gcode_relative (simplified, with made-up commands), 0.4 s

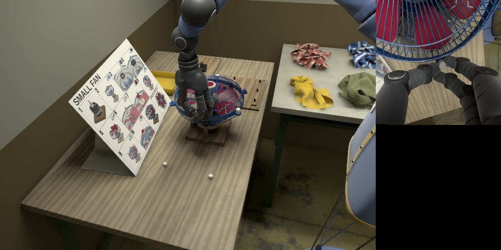R 652 33 166, -10 2 -99, -97 23 10, 0, tips 0 -8 174, 15 18 178, -15 0 173. Base. Camera 316 779 782, 34 -70 -62, -91 -41 -4

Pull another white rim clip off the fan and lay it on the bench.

G91 G1 X-0.7 Y0.1 Z20.9
